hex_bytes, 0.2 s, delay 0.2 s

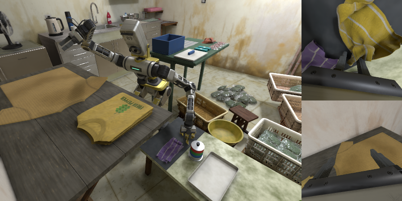R -544 253 978, -75 46 -48, -54 -1 84, 110. L 275 977 871, -1 99 -15, 100 0 -8, 30. Base. Camera 1003, -1 56 83, 100 2 0

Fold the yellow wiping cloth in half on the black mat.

80080080080080080000080180C7B9800800800AB1800800800
